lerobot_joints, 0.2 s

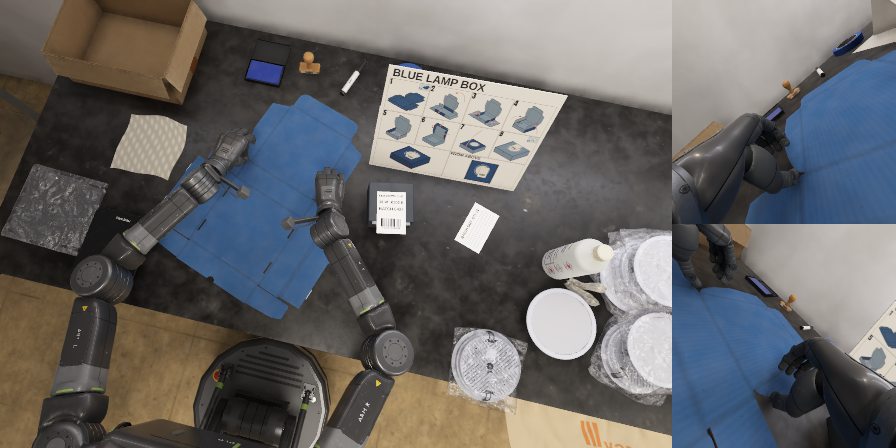R joints 78 22 -73 66 39 -44 40, 728 -84 22, 28 7 -96, 93 24 29, 35, tips 14 22 124, 21 72 125, 4 72 125, -12 73 122, -27 74 109. L joints 82 21 -79 51 39 -31 42, 790 153 30, 40 -6 -92, -90 15 -40, 37, tips 16 -20 125, 21 -72 125, 4 -72 125, -12 -72 122, -28 -75 109. Torso joints 205. Base. Camera 387 -197 1113, 22 5 -97, 23 -97 0
{"right_j1.pos": 78.0, "right_j2.pos": 22.2, "right_j3.pos": -73.4, "right_j4.pos": 66.2, "right_j5.pos": 38.7, "right_j6.pos": -44.2, "right_j7.pos": 40.4, "right_grip.pos": 36, "right_thumb_x.pos": 14.4, "right_thumb_y.pos": 22.0, "right_thumb_z.pos": 124.3, "right_index_x.pos": 21.3, "right_index_y.pos": 71.6, "right_index_z.pos": 125.4, "right_middle_x.pos": 4.4, "right_middle_y.pos": 71.6, "right_middle_z.pos": 125.5, "right_ring_x.pos": -12.1, "right_ring_y.pos": 72.5, "right_ring_z.pos": 121.9, "right_little_x.pos": -27.3, "right_little_y.pos": 74.5, "right_little_z.pos": 108.8, "left_j1.pos": 81.9, "left_j2.pos": 20.9, "left_j3.pos": -79.1, "left_j4.pos": 51.0, "left_j5.pos": 39.5, "left_j6.pos": -30.9, "left_j7.pos": 41.8, "left_grip.pos": 38, "left_thumb_x.pos": 15.7, "left_thumb_y.pos": -19.7, "left_thumb_z.pos": 124.7, "left_index_x.pos": 21.1, "left_index_y.pos": -71.7, "left_index_z.pos": 125.3, "left_middle_x.pos": 3.5, "left_middle_y.pos": -71.6, "left_middle_z.pos": 125.1, "left_ring_x.pos": -12.4, "left_ring_y.pos": -72.1, "left_ring_z.pos": 122.0, "left_little_x.pos": -27.6, "left_little_y.pos": -74.8, "left_little_z.pos": 108.8, "t1.pos": 205.2, "forward.pos": 0.0, "left.pos": 0.0, "turn_left.pos": 0.0}

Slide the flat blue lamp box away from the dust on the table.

{"right_j1.pos": 77.9, "right_j2.pos": 22.2, "right_j3.pos": -73.4, "right_j4.pos": 66.2, "right_j5.pos": 38.6, "right_j6.pos": -44.1, "right_j7.pos": 40.4, "right_grip.pos": 37, "right_thumb_x.pos": 14.6, "right_thumb_y.pos": 22.2, "right_thumb_z.pos": 124.4, "right_index_x.pos": 21.2, "right_index_y.pos": 71.5, "right_index_z.pos": 125.4, "right_middle_x.pos": 4.4, "right_middle_y.pos": 71.5, "right_middle_z.pos": 125.5, "right_ring_x.pos": -12.0, "right_ring_y.pos": 72.6, "right_ring_z.pos": 121.8, "right_little_x.pos": -27.3, "right_little_y.pos": 74.5, "right_little_z.pos": 108.8, "left_j1.pos": 82.9, "left_j2.pos": 29.1, "left_j3.pos": -77.8, "left_j4.pos": 62.9, "left_j5.pos": 40.1, "left_j6.pos": -36.6, "left_j7.pos": 42.6, "left_grip.pos": 40, "left_thumb_x.pos": 16.5, "left_thumb_y.pos": -18.2, "left_thumb_z.pos": 124.8, "left_index_x.pos": 21.0, "left_index_y.pos": -71.7, "left_index_z.pos": 125.2, "left_middle_x.pos": 3.6, "left_middle_y.pos": -71.7, "left_middle_z.pos": 125.1, "left_ring_x.pos": -12.4, "left_ring_y.pos": -72.2, "left_ring_z.pos": 122.0, "left_little_x.pos": -27.6, "left_little_y.pos": -74.9, "left_little_z.pos": 108.8, "t1.pos": 205.3, "forward.pos": -0.2, "left.pos": -0.2, "turn_left.pos": 0.0}
